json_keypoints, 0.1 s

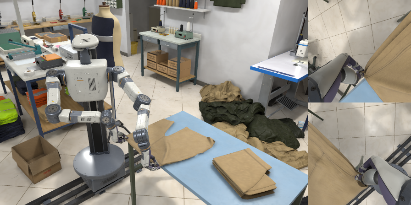R 413 246 740, -38 74 -56, 47 -36 -80, 0, tips 16 41 126, 23 53 127, 4 49 125, -13 47 122, -28 49 110. L 703 410 739, -1 77 -63, -36 59 72, 0, tips 16 -42 124, 22 -53 126, 6 -51 128, -13 -47 122, -28 -49 109. Base. Camera 1792 233 1725, -88 13 -46, 15 99 0
{"right": {"points": [458.2, 157.1, 806.8, 408.3, 249.7, 748.1, 417.7, 242.4, 732.1], "thumb": [16.0, 40.8, 125.6], "index": [22.9, 53.5, 126.6], "middle": [4.1, 48.7, 125.3], "ring": [-12.7, 47.2, 121.8], "little": [-28.0, 48.6, 109.5]}, "left": {"points": [703.4, 317.5, 814.9, 699.1, 416.2, 746.1, 706.4, 404.5, 731.7], "thumb": [16.0, -41.6, 123.7], "index": [22.2, -53.0, 126.5], "middle": [6.3, -51.2, 127.9], "ring": [-12.5, -46.9, 121.8], "little": [-27.6, -49.3, 108.7]}, "base": [0.0, 0.0, 0.000]}

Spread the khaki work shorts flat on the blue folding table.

{"right": {"points": [457.6, 157.3, 806.9, 407.6, 249.7, 748.1, 417.1, 242.4, 732.0], "thumb": [20.1, 80.0, 104.9], "index": [18.3, 29.3, 115.8], "middle": [4.9, 38.7, 120.4], "ring": [-12.6, 47.9, 121.8]}, "left": {"points": [703.7, 318.2, 815.6, 699.6, 417.0, 746.9, 706.8, 405.2, 732.4], "thumb": [17.0, -50.6, 118.7], "index": [21.2, -50.0, 124.4], "middle": [4.3, -55.2, 124.9], "ring": [-13.5, -57.9, 122.8], "little": [-30.6, -60.3, 111.7]}}
